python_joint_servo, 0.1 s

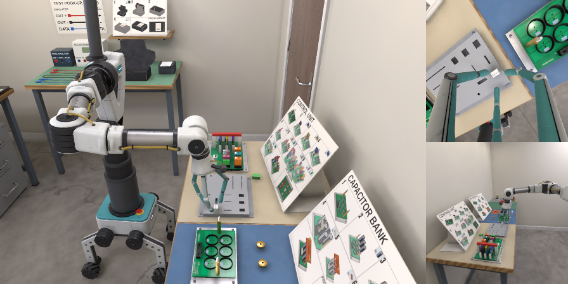R joints 104 78 -105 89 -90 75 -18, 547 -478 45, 17 0 -99, -86 -49 -15, 46, tips 0 -28 199, 24 13 199, -28 16 200. Torso joints 293. Base. Camera 651 -1330 799, -10 86 -51, 99 10 -2
arm.servo_j([1.823, 1.361, -1.826, 1.555, -1.571, 1.315, -0.320])
arm.gripper.move(0.046)
arm.move_thumb(0.000, -0.028, 0.199)
arm.move_index(0.024, 0.013, 0.199)
arm.move_middle(-0.028, 0.016, 0.200)
torso.move(0.293)
base.move(0.000, 0.000, 0.000)

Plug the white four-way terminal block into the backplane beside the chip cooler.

arm.servo_j([1.814, 1.282, -1.831, 1.454, -1.534, 1.406, -0.071])
arm.gripper.move(0.043)
arm.move_thumb(0.000, -0.027, 0.199)
arm.move_index(0.024, 0.014, 0.199)
arm.move_middle(-0.024, 0.014, 0.200)
